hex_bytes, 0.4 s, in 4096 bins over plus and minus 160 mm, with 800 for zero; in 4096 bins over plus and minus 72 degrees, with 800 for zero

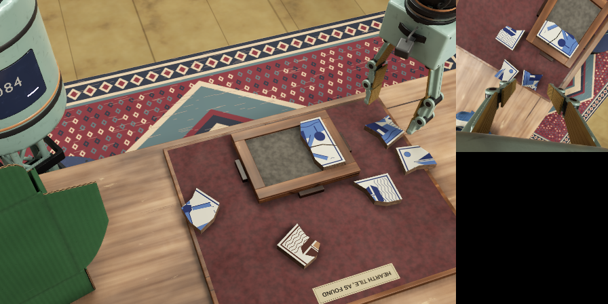R 326 818 741, -2 100 0, -68 -1 74, 91. Camera 900, 0 79 61, 100 0 0

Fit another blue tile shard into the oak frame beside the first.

7F77EE8637FF80281C7B2
